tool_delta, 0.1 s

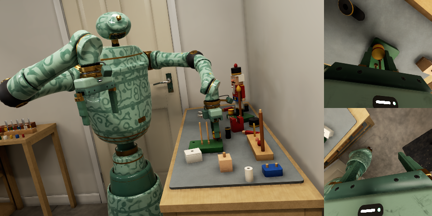R -215 164 728, 0 100 0, -55 0 -84, 110. L 177 388 1013, 1 100 0, 7 0 -100, 33. Base. Camera 1255, -4 23 97, 99 15 0

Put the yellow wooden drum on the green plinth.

R500500500 L499500508500500500490 B500500500
